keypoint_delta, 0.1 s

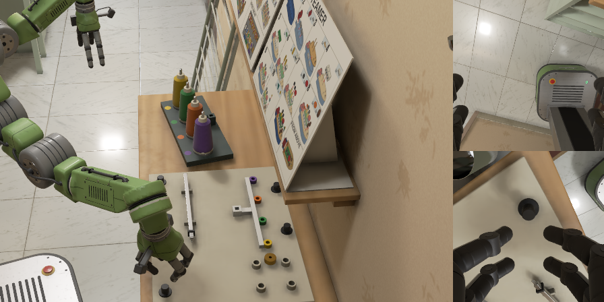R -115 1063 954, 9 97 22, -92 0 39, 30, tips 19 -23 147, 18 23 147, -18 24 147, -18 -24 147. L -423 1016 1822, 0 100 0, 38 0 -92, 126, tips 18 74 147, 18 -74 147, -18 -74 147, -18 74 147. Base. Camera 1144, 1 61 79, 100 -1 0

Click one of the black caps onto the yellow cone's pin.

R500505500504500498496500502t500500500i500500500m500500500r500500500 L500500500500500500500500500 B500500500
